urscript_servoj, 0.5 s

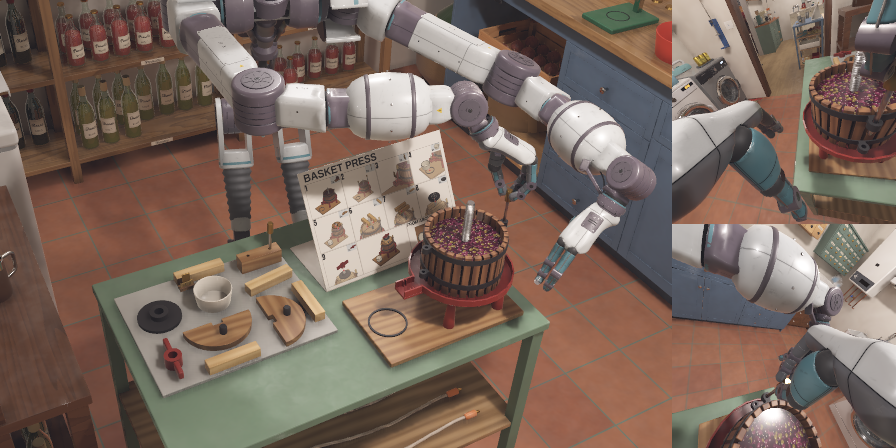R joints 109 -9 -87 70 75 -55 17, 671 448 306, 2 3 -100, 42 91 3, 3, tips 22 44 153, 30 67 154, 6 69 154. L joints 88 51 -58 45 108 -82 -56, 802 530 181, -22 -16 -96, -66 75 3, 119, tips 21 14 152, 30 -130 154, 6 -130 154. Torso joints 496. Base. Camera 2112 -333 1449, -76 20 -62, 23 97 3
servoj([1.8959, -0.1620, -1.5179, 1.2251, 1.3175, -0.9594, 0.2983]) # right
rq_move(249) # right
set_thumb([0.022, 0.044, 0.153]) # right
set_index([0.030, 0.067, 0.154]) # right
set_middle([0.006, 0.069, 0.154]) # right
servoj([1.5289, 0.8856, -1.0184, 0.7936, 1.8901, -1.4354, -0.9698]) # left
rq_move(0) # left
set_thumb([0.021, 0.014, 0.152]) # left
set_index([0.030, -0.130, 0.154]) # left
set_middle([0.006, -0.130, 0.154]) # left
set_torso([0.496])
set_base([0.000, 0.000, 0.0000])

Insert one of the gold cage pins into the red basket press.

servoj([1.8560, -0.1595, -1.5640, 1.2242, 1.2854, -0.9090, 0.3098]) # right
rq_move(255) # right
set_thumb([0.023, 0.061, 0.147]) # right
set_index([0.029, 0.058, 0.151]) # right
set_middle([0.006, 0.060, 0.150]) # right
servoj([1.5300, 0.8862, -1.0180, 0.7945, 1.8901, -1.4359, -0.9691]) # left
set_base([0.000, 0.000, -0.0001])
